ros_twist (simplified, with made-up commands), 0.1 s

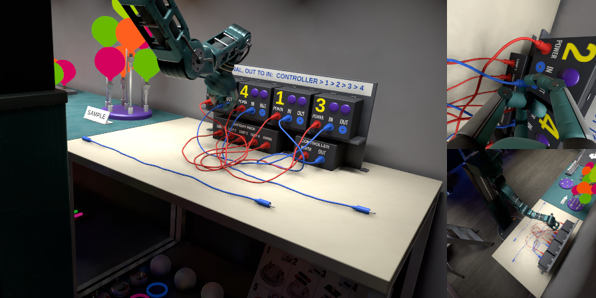R 654 121 131, 57 28 -77, 82 -25 51, 21, tips 0 30 107, 12 7 151, -11 6 150. Base. Camera -373 -567 367, 80 52 -29, 56 -82 8

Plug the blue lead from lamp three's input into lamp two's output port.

twist: {linear: {x: 0.022, y: -0.001, z: 0.001}, angular: {x: 0.00, y: 0.00, z: 0.00}}
gripper: {position: 0.020}
thumb: {thumb_x: 0.000, thumb_y: 0.000, thumb_z: 0.000}
index: {index_x: 0.000, index_y: 0.000, index_z: 0.000}
middle: {middle_x: 0.000, middle_y: 0.000, middle_z: 0.000}
cmd_vel: {linear: {x: 0.000, y: 0.000}, angular: {z: 0.00}}
